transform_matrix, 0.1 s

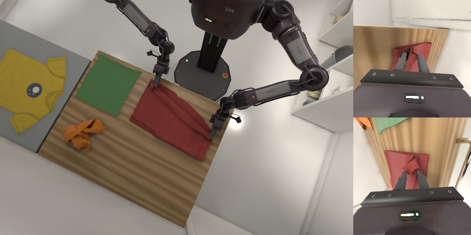R 428 -205 890, 74 -3 -67, -67 2 -74, 30. L 583 194 893, 74 -2 -67, 67 -2 75, 30. Base. Camera 774 63 2011, -18 -7 -98, -39 92 0
right matrix: -0.035 -0.669 0.742 0.428 -0.999 0.024 -0.026 -0.205 0.000 -0.743 -0.669 0.890; gripper: 0.030
left matrix: 0.032 0.667 0.745 0.583 0.999 -0.022 -0.024 0.194 0.000 0.745 -0.667 0.893; gripper: 0.030
base: 0.000 0.000 0.000

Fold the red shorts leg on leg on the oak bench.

right matrix: -0.036 -0.684 0.728 0.414 -0.999 0.025 -0.025 -0.204 -0.001 -0.729 -0.685 0.900; gripper: 0.034
left matrix: 0.032 0.682 0.731 0.568 0.999 -0.023 -0.023 0.194 0.001 0.731 -0.682 0.901; gripper: 0.034
